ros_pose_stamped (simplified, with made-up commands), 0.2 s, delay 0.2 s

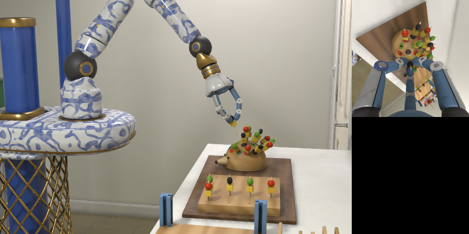R 570 -11 156, 44 -23 -87, 52 -72 46, 10, tips 0 -15 146, 12 6 146, -10 5 146. Base. Camera 765 -1654 503, -22 95 -20, 98 22 -1
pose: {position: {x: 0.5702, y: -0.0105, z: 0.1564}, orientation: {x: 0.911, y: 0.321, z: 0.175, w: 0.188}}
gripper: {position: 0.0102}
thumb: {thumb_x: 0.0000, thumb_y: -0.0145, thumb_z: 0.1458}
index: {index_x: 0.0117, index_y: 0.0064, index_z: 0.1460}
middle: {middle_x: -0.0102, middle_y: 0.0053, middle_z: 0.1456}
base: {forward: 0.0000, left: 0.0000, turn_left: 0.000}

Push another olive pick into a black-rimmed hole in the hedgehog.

pose: {position: {x: 0.5733, y: -0.0129, z: 0.1485}, orientation: {x: 0.912, y: 0.321, z: 0.176, w: 0.188}}
gripper: {position: 0.0000}
thumb: {thumb_x: 0.0000, thumb_y: -0.0112, thumb_z: 0.1442}
index: {index_x: 0.0091, index_y: 0.0039, index_z: 0.1447}
middle: {middle_x: -0.0071, middle_y: 0.0033, middle_z: 0.1439}
base: {forward: -0.0002, left: 0.0000, turn_left: 0.000}
